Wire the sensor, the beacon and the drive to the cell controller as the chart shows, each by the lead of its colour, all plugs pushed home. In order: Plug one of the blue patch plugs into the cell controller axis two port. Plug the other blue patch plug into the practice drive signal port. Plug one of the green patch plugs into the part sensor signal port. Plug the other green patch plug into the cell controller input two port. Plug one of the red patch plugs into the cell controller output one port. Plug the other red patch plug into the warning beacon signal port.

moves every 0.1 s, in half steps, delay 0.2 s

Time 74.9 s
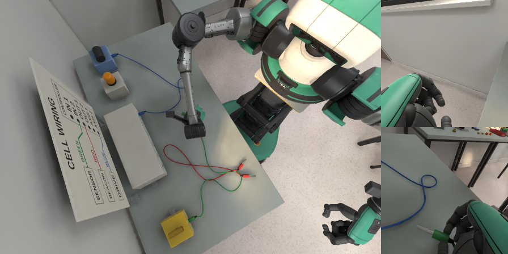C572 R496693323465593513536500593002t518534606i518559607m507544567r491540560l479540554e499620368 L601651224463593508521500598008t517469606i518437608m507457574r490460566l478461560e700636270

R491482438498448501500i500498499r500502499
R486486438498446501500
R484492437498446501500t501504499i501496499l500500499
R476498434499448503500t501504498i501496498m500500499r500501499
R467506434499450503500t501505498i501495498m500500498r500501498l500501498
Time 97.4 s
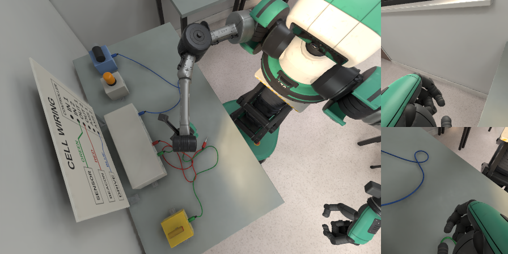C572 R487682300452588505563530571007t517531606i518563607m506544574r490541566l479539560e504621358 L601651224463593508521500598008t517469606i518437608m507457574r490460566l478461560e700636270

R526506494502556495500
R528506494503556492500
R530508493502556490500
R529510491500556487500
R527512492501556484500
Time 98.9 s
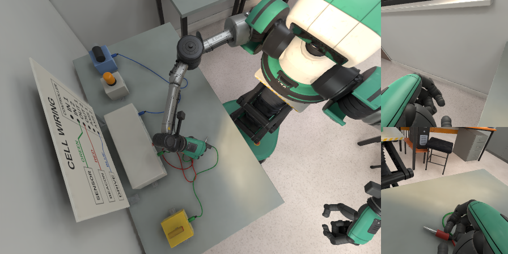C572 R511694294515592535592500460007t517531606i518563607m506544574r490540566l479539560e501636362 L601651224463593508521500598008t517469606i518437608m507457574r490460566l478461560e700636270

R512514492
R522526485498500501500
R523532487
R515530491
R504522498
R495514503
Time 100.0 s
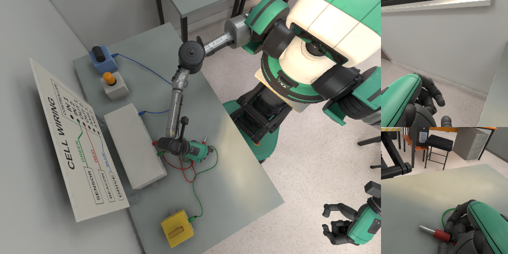C572 R513703292515593534592500460007t517531606i518563607m506544574r490540566l479539560e502641360 L601651224463593508521500598008t517469606i518437608m507457574r490460566l478461560e700636270

Ri499500502
hold
hold
R497506499t500505500i499502501
R499504498
R499502498
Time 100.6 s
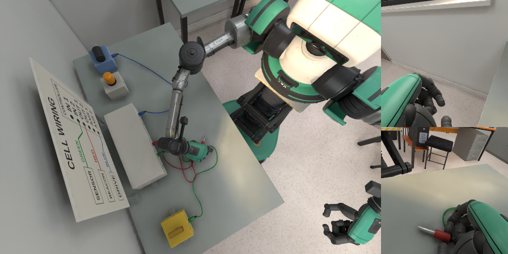C572 R513704292515593534592499460007t517531606i518563607m506544574r490540566l479539560e502641360 L601651224463592508521500598008t517469606i518437608m507457574r490460566l478461560e700636270

hold
hold
Rt500499500
R499492503t501499499i500499500r500500499l500500499
R494482507501496502500t501502498i501496500m500500497r500500497l501501498
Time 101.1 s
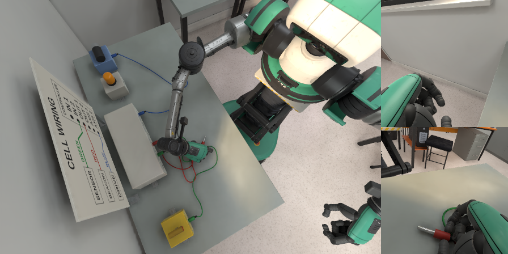C572 R513704292515593534592500460003t517536606i518563606m506544574r490540566l479539560e502641359 L601651224463593508521500598008t517469606i518437608m507457574r490460566l478461560e700636270

R482466524502486504500t501505497i501494498l501500497
R471458542502474508500t500500501i500500501m500500501r500500501l500500501
R461458558502460510500t500501502i500497502l500500502
R455466565502450510500
R450472568502446510500i500496501
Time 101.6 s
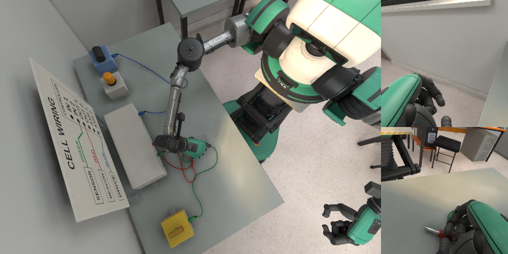C572 R509698297509593536595503469000t518538604i519559606m506544571r490540564l479539558e501637362 L601651223463592508521500598008t517469606i518437608m507457574r490460566l478461560e700636270

R450478568502446510500t499502500i500495500
R463484553501458506500i500494500
R483492526502478504500t500503500
Rt500504500i501496499
Rt500504500
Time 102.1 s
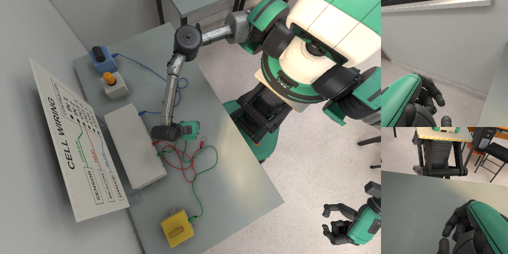C572 R497691313485593535599511513000t517539607i519555609m506544574r490540566l479539560e498631368 L601651224463592508521500598008t517469606i518437608m507457574r490460566l478461560e700636270

R500500500500500500500t500500499i500497498
R502496495499504498500t500498499i500499499
R507492486501512497500t500493500i499505499
R511488473502524495500t500491501i499509499
R516488459501536493500t500492500i499510500
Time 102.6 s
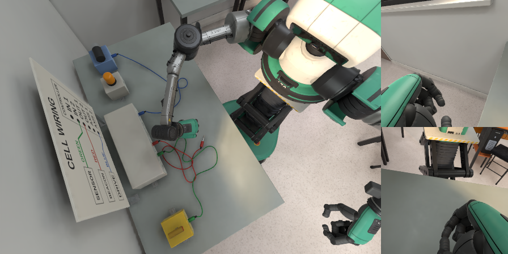C572 R496690313484592535598511515000t517540606i519553608m506544574r490540566l479539560e498631368 L601651224463593508521500598008t517469606i518437608m507457574r490460566l478461560e700636270

R520490453500544491500
R521494450498544490500
R525508451498542490500
R533526452498540492500
R529532462497528495500
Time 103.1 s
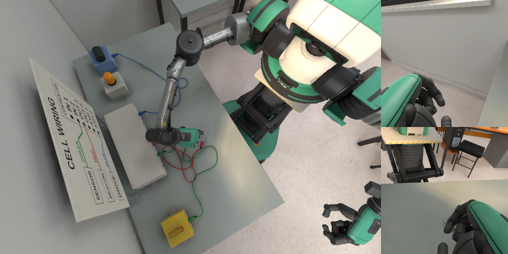C572 R501688303502593538598505483007t517531606i518563608m506544574r490540566l479539560e500633363 L601651224463593508521500598008t517469606i518437608m507457574r490460566l478461560e700636270

R519530480
R510518493
R504508498500500500500
hold
hold
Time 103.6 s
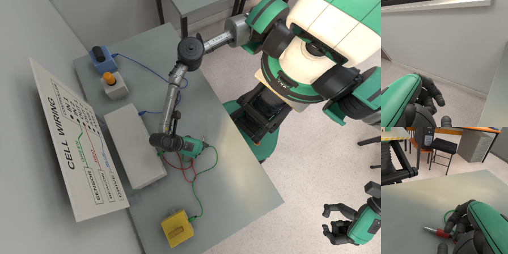C572 R508694295513593535593500464008t517531606i518563608m506544574r490540566l479539560e501637361 L601651224463593508521500598008t517469606i518437608m507457574r490460566l478461560e700636270

R514510493498494501500
R527522487498488501500
R529530486500486500500
R520530491500490500500
R507524497500494500500
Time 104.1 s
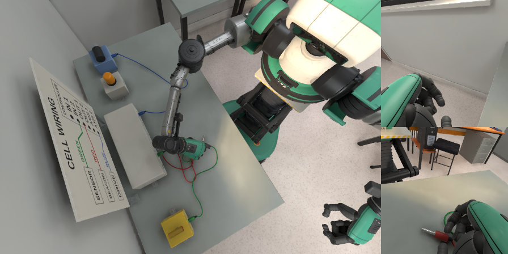C572 R510697293512593535595500468008t517531606i518563608m506544574r490540566l479539560e503639359 L601651224463593508521500598008t517469606i518437608m507457574r490460566l478461560e700636270

R496514500
R492510502
R493510503
R496512502
R498512501
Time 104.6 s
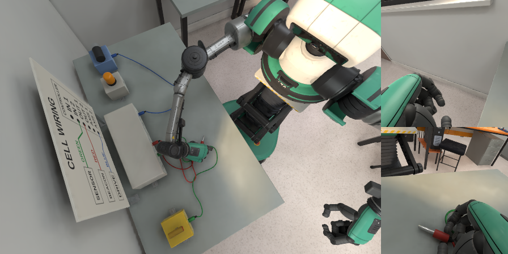C572 R512702292510593536596500473008t517531606i518563608m506544574r490540566l479539560e505641355 L601651224463593508521500598008t517469606i518437608m507457574r490460566l478461560e700636270

hold
hold
hold
R500504500t500502501i500497500
R503500501t500505500i500495500
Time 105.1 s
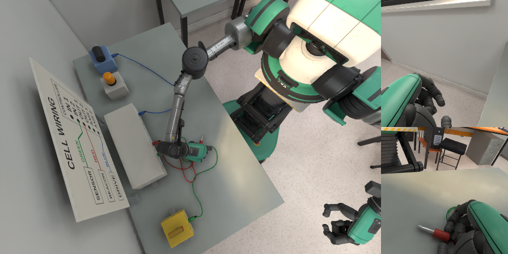C572 R511704292510593536596500473008t518531606i518563608m506544574r490540566l479539560e505642355 L601651224463592508521500598008t517469606i518437608m507457574r490460566l478461560e700636270

hold
Ri500495500
Rt500498500i500499499
R498500501t500501499i501496498m500500499r500500499l500500499
R497492504t500504497i501493496m500500497r500500497l501500497
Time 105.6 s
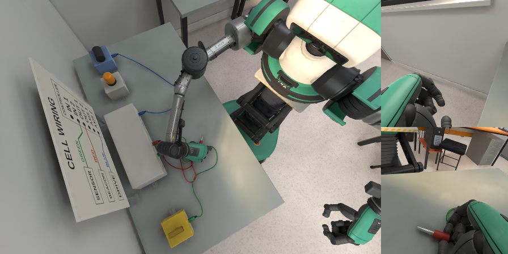C572 R512704292510593536596500473002t518535606i518560608m506544574r490540566l479539560e505642355 L601651224463593508521500598008t517469606i518437608m507457574r490460566l478461560e700636270

R493478510501498502500t500506497
R483464526500486504500t500504498i500495498m500500497r500500497
R469456543501472506500t500502500i500498500m500500497r500500497l501500498
R457458560501460511500m500500497l500500498
R451464569501450513500t501503499i501497499m500500497r500500497l500500498
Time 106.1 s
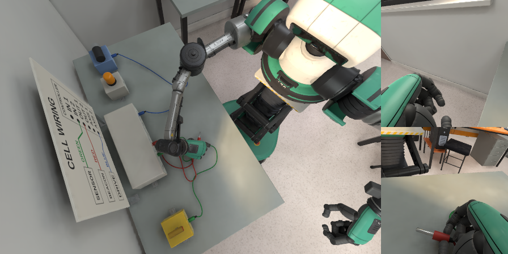C572 R509699296506593536598502479002t517534605i518558607m506544570r490540563l479539557e503640357 L601651224463593508521500598008t517469606i518437608m507457574r490460566l478461560e700636270

R449472575501444511500i501496498m500500497r500500497l500500498
R447476576500442509500t501504498i501495497m500500497l500501498
R446480574500442509500t501505498i501494497m500500497r500501498l500501498e485464543
R447484571500444509500t501506497r500501498l500501498e488454545
R448486573499444507500i501494497m500501498e489452547
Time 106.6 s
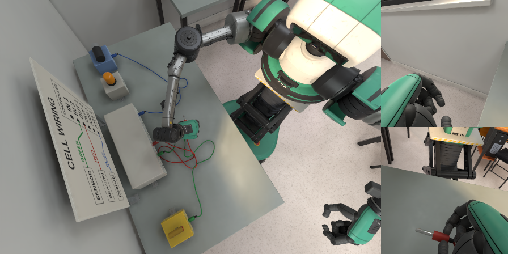C572 R495691314480593532596512526002t518534606i519558608m506544566r490540559l479540553e499632366 L601651224463592508521500598008t517469606i518437608m507457574r490460566l478461560e700636270

R448488573500442504500t501507497i501493497r500501498l500501499e492452554
R445490572501442502500l500501499e494462558
R445492572501442502500r500501499
R444494573501442502500
R444496573503442501500r500502499
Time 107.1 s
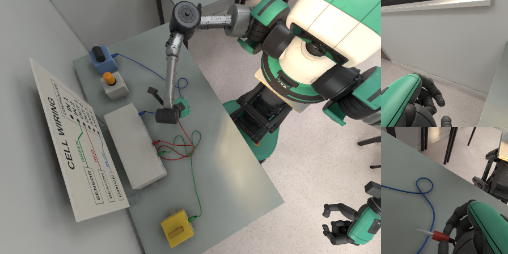C572 R480687333463592516570516570002t518534606i518558608m506545563r490541556l478541551e496620381 L601651223463592508521500598008t517469606i518437608m507457574r490460566l478461560e700636270

R443496571503444501500
R442496569504444500500
R442498569506442499500
R440500570506442499500
R437502569507444501500
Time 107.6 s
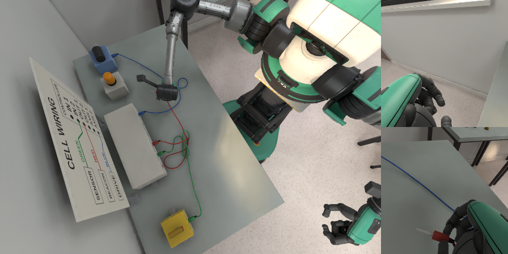C572 R465687351461592497525514596002t518534606i518558608m506545563r490543556l478542551e495618402 L601651224463592508521500598008t517469606i518437608m507457574r490460566l478461560e701635270

R435506568510444502500
R429510566511444504500e524540584
R427514565511446506500e531554580
R424520555511452506500e527548562 Le502500499
R427524543510462507500
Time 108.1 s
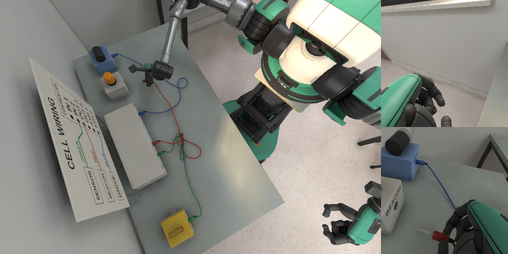C572 R448689368466593484474507596002t518534606i518558608m506545563r490543556l478542551e500624425 L601651224463592508521500598008t517469606i518437608m507457574r490460566l478461560e700636270

R446522525505478506500
R468522508
R484512499501498502500
Rt500506497i501495497
Rt500504498i501497498
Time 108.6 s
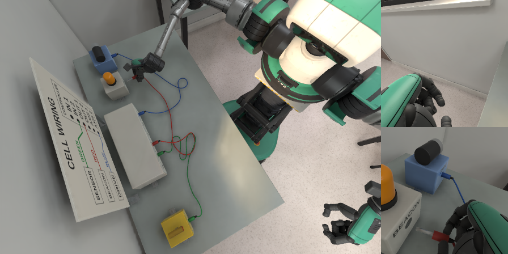C572 R434694375467593482453501588002t518534606i518558608m506545563r490543556l478542551e504631433 L601651224463593508521500598008t517469606i518437608m507457574r490460566l478461560e700636270

R500498500t500503499m500500501r499499501l501500501
Rm500500502r500499502
Rl501499502
Ri500497499r500500502
hold
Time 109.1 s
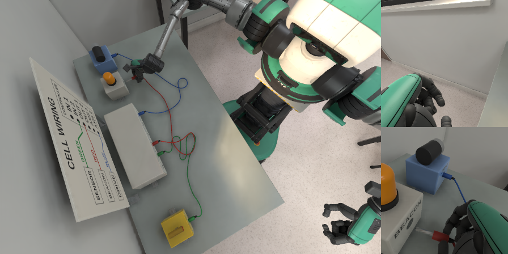C572 R434695375467593482453500588002t518534606i519558608m506545565r490542557l479541552e504631432 L601651224463593508521500598008t517469606i518437608m507457574r490460566l478461560e700636270

hold
hold
R496498495502510499500
R492498493501518497500
R489498492501514497500
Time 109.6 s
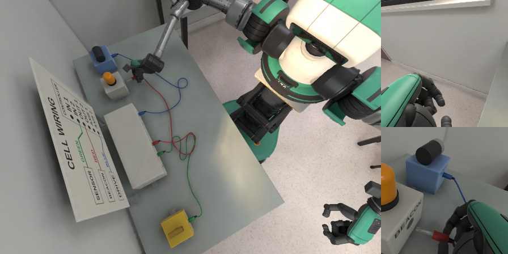C572 R434695375467593482453500588003t518534606i518559608m506545565r490542558l479541553e504631432 L601651224463593508521500598008t517469606i518437608m507457574r490460566l478461560e700636270

R489500496
R490498498
R491498495
R490498493
R491500495
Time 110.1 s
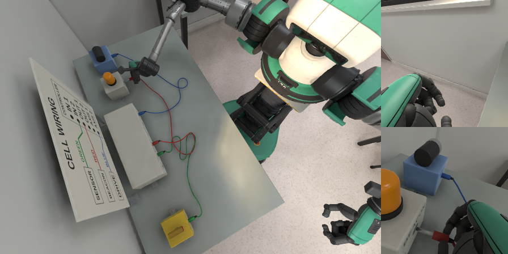C572 R431694374467593486461500592003t518534606i518559608m506545565r490542558l479541553e501629427 L601651224463593508521500598008t517469606i518437608m507457574r490460566l478461560e700636270

R495500498
hold
hold
R499500498t500504498i501495497m500499501
R498500496t500507497i501493496
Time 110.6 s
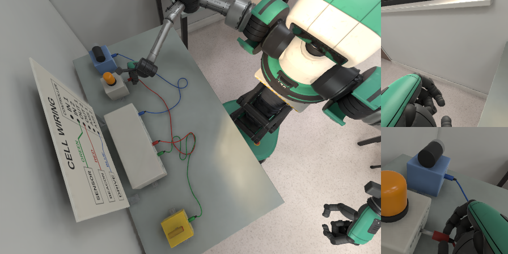C572 R429694373467593485460500592003t518534606i518559608m506545565r490542558l479541553e500629425 L601651224463593508521500598008t517469606i518437608m507457574r490460566l478461560e700636270

R496500495t501510495i502490494m500500499r500500499l500501499
R493500494i502491495r500500498
R490500493m500501498l500501498
R489500492t501511494i502489494r500501498
R488498493t502513494i502487493m500500499
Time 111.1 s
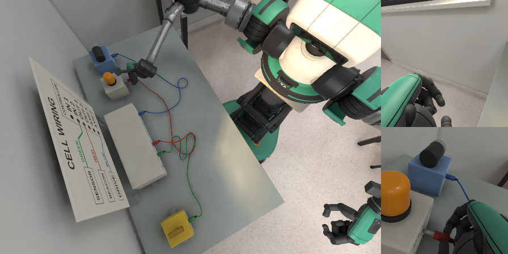C572 R428694372467593486461500592001t517535605i519558607m506544564r490542557l478541552e499629424 L601651224463593508521500598008t517469606i518437608m507457574r490460566l478461560e700636270

R488500493t502515492i503485491
R490500493t503517491i503483490
R489498492t503519489i502481488
R488498493t505520488i504481487
R484500490
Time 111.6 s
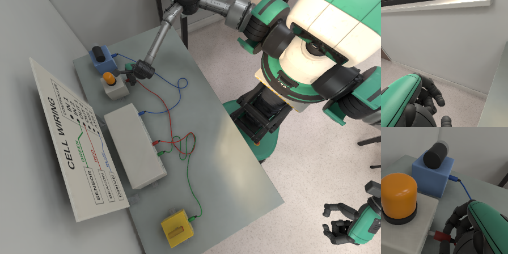C572 R427694371467593486461500592001t516536605i519558607m506545563r490543556l478542551e499629422 L601651224463592508521500598008t517469606i518437608m507457574r490460566l478461560e700636270

R481500489m500501499
R478498486
R481500487
R481500489
hold
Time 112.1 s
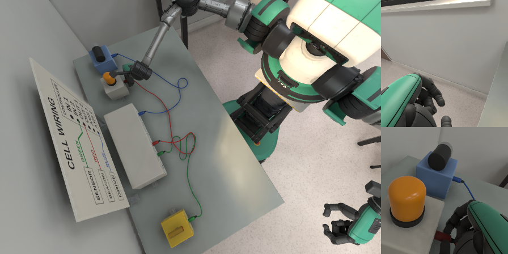C572 R424694370467593486461500592001t515536605i518558607m506545562r490543556l478542551e498628420 L601651224463592508521500598008t517469606i518437608m507457574r490460566l478461560e700636270

R489500494
R495498498
R500498500
R500498500
hold
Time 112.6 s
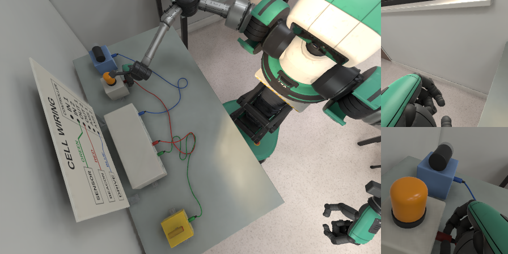C572 R424694370467593486461500592001t515536605i518558607m506546562r490543556l478542551e498628419 L601651224463592508521500598008t517469606i518437608m507457574r490460566l478461560e700636270

hold
R500498500t503516491i503484491
R501498502t503512494i503488494
R503498501t502509495i502490495
Rt501506497i499492496
Rt499503499i495496497
Rt499500500i499500499
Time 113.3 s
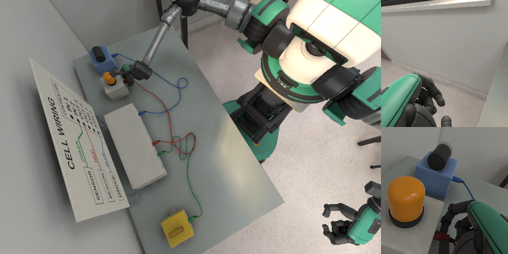C572 R424694370467593486461500592001t517535606i525558609m506546562r490543556l478542551e498629420 L601651224463593508521500598008t517469606i518437608m507457574r490460566l478461560e700636270

Rt500499500i500501499
Rt500498500i499501499
R501500502i499501499
hold
hold
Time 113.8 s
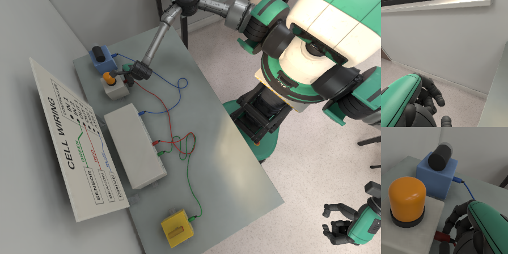C572 R424694370467593485460500592004t516534606i519560608m506546562r490543556l478542551e498628420 L601651224463593508521500598008t517469606i518437608m507457574r490460566l478461560e700636270

hold
hold
R509486505t500494500i499506500m500499503r500499502l500499501
R519470511t500488500i499512500m500498507r500500504l500499503
R534448520t499485502i498516500m500498507r500497505l500499503
R548434526t500488502i498514501m500499507r500498507l501498505
